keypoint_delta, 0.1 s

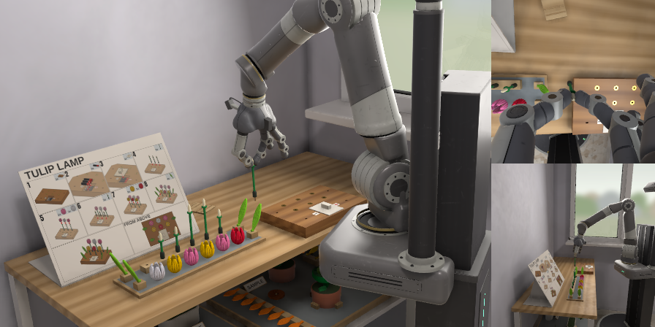R -16 614 1784, -7 97 24, 75 -11 65, 2, tips 0 -14 175, 30 96 176, 0 11 177, -30 95 176. Base. Camera 1608, -2 33 94, 100 6 0

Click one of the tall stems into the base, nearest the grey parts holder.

R543500525505499501498500495t500511495i500500500m500484493r500500500 B500500500
